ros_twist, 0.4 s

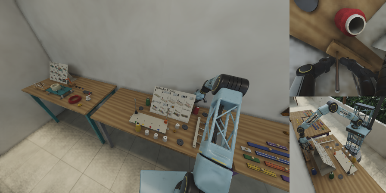R 871 -335 60, 20 13 -97, -23 97 8, 10, tips 0 -19 175, 30 124 158, 0 15 176, -30 119 162. Base. Camera 26 206 827, 77 3 -64, 3 -100 0

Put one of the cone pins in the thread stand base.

twist: {linear: {x: 0.000, y: 0.000, z: 0.000}, angular: {x: 0.00, y: 0.00, z: 0.00}}
gripper: {position: 0.017}
thumb: {thumb_x: 0.000, thumb_y: -0.008, thumb_z: 0.004}
index: {index_x: 0.000, index_y: 0.002, index_z: -0.003}
middle: {middle_x: 0.000, middle_y: 0.010, middle_z: 0.005}
ring: {ring_x: 0.000, ring_y: 0.000, ring_z: 0.000}
cmd_vel: {linear: {x: 0.000, y: 0.000}, angular: {z: 0.000}}
